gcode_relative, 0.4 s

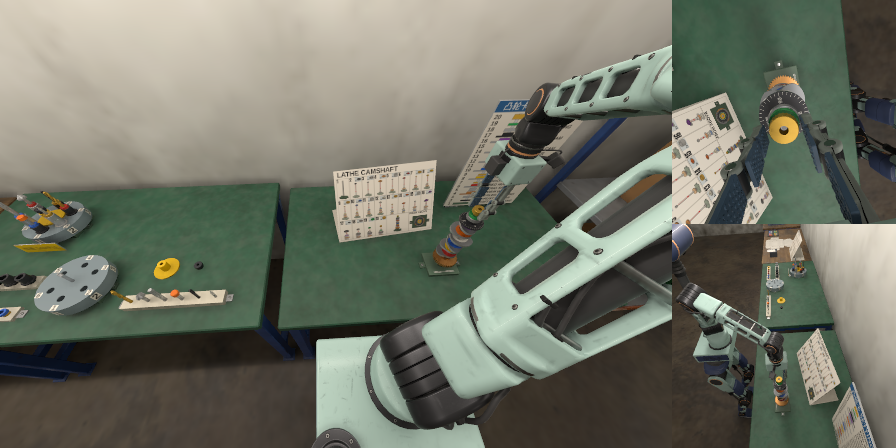R 408 -304 338, 0 -1 -100, -100 -6 0, 41. Base. Camera -4 131 805, 62 -4 -78, -6 -100 0

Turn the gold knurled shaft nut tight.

G91 G1 X0.0 Y0.0 Z0.0 A0.0 B0.1 C-0.2 S0.0
